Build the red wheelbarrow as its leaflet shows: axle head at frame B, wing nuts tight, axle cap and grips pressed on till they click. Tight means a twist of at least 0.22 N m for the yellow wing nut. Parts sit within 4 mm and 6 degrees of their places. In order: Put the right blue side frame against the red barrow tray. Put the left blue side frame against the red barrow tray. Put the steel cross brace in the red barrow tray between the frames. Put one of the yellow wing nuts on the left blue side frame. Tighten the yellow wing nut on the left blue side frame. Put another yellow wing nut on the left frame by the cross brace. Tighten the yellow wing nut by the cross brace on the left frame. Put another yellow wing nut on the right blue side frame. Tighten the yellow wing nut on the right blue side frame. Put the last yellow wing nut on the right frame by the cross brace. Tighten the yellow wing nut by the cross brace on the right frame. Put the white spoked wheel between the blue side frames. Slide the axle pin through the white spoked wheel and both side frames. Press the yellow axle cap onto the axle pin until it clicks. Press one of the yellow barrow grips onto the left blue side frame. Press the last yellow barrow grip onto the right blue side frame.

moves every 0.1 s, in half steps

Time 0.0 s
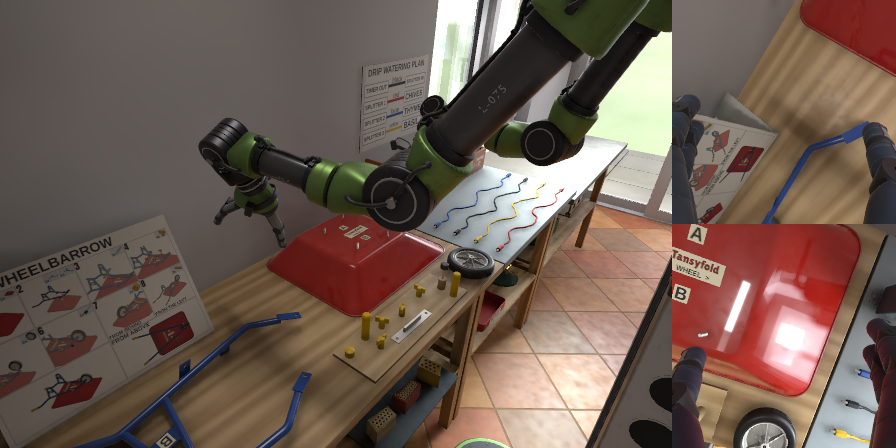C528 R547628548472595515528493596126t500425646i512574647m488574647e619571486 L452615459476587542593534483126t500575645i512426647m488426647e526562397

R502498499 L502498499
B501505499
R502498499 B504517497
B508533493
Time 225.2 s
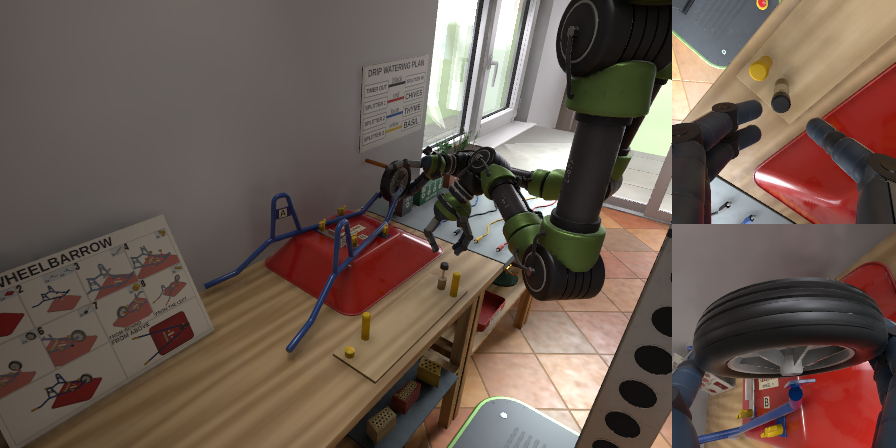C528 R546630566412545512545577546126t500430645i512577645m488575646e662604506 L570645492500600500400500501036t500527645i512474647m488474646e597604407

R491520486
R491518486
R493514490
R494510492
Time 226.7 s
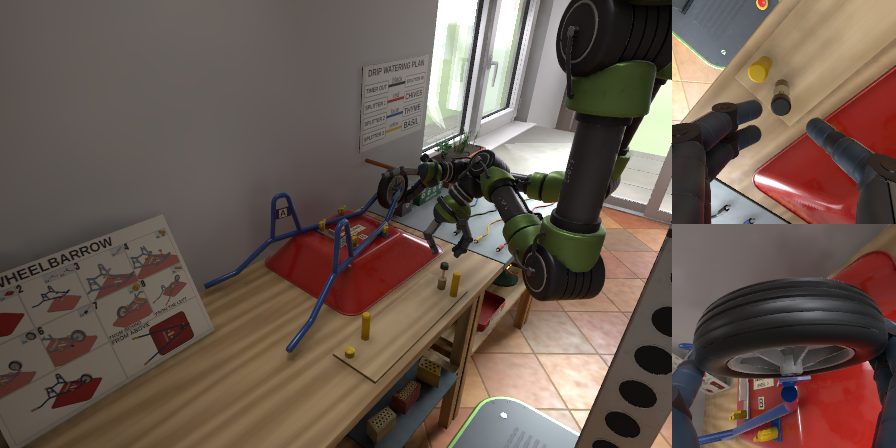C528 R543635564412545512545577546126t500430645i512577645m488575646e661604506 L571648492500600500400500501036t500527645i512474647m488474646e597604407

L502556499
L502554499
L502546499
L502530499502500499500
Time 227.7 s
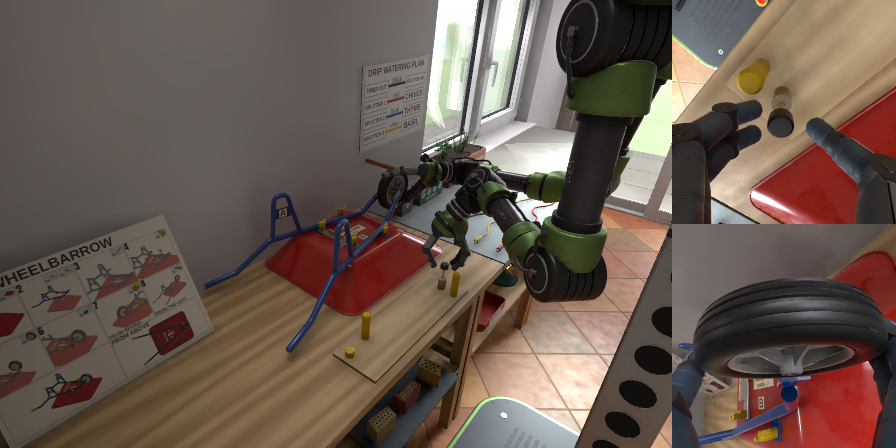C528 R543635564412545512545577546126t500430645i512577645m488575646e661604506 L571657492500600500400500501036t500527645i512474647m488474646e597604406

Lt500496500i500505500
Lt500496500i500505500m500505500
Lt500496500i500505500m500505500
Lt500496500i500505500
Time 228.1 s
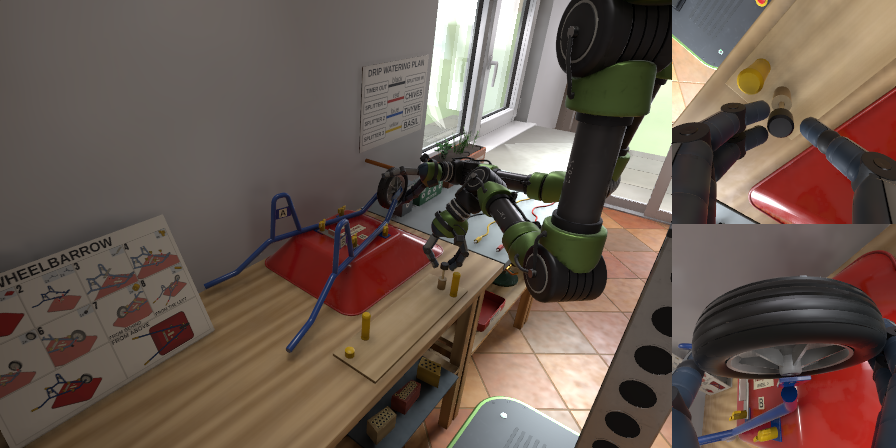C528 R543635564412545512545577546126t500430645i512576645m488575646e661604506 L571657492500600500400500501023t500521645i512481647m488481646e597604406

Lt500496500i500505500m500505500
Lt500496500i500505500m500505500
Lt500496500i500505500m500505500
Lt500501500i500505500m500502500
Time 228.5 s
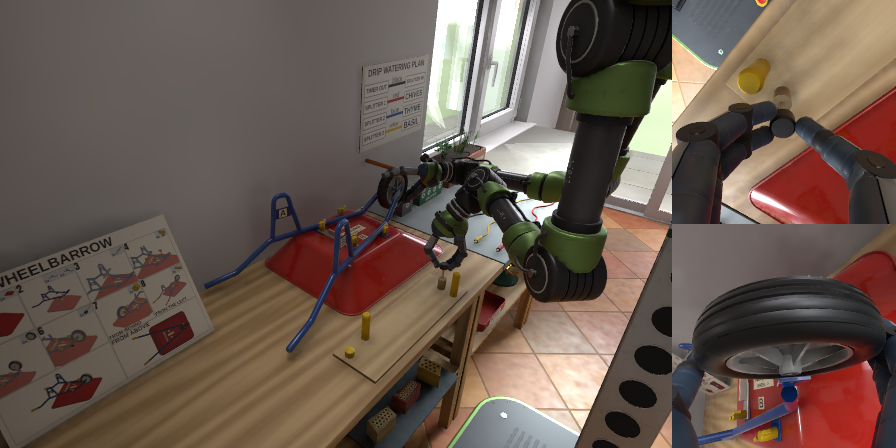C528 R543635564412545512545577546126t500430645i512576645m488575646e661604506 L571657492500600500400500501015t500518645i512486647m488485647e597604406

Lt500493498i500505498m500505498
Lt500485493i500511495m500511495
Lt500478490i500514493m500515493
Li500514493
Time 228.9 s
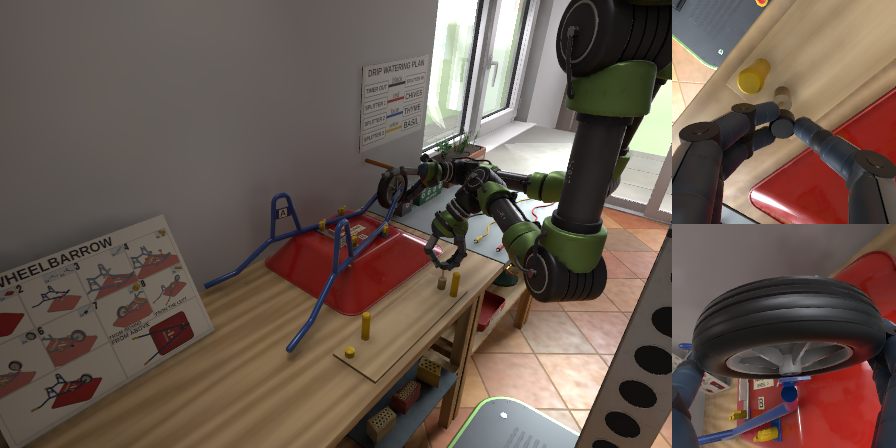C528 R543635564412545512545577546126t500430645i512576645m488575646e661604506 L571657492501600500400501501012t500516644i512488646m488486646e597604406

Li500515493m500516493
hold
Li500515494
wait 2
L501484497
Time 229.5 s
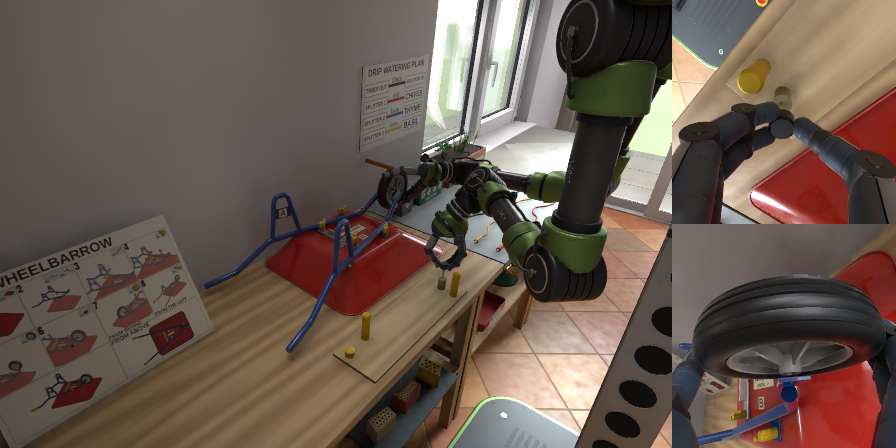C528 R543635564412545512545577546126t500430645i512576645m488575646e661604506 L571657492501600500400501501011t500515644i512488646m488487646e597604406

L502468499
L500452500
L500444500
L499440503500502504500
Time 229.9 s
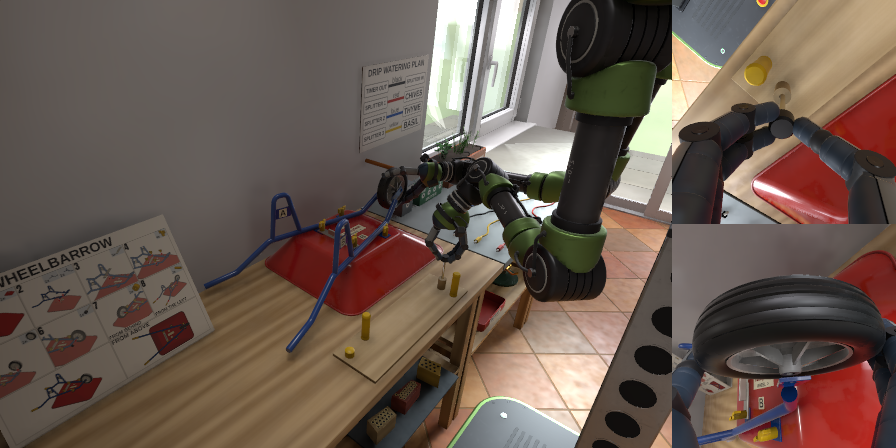C528 R543635564412545512545577546126t500430645i512576645m488575646e661604506 L571650492501600501400501501011t500515644i512488646m488487646e597604406

L502438508501506511500
L505444524505516529500
L509450538508524545500
L512462552514528562500
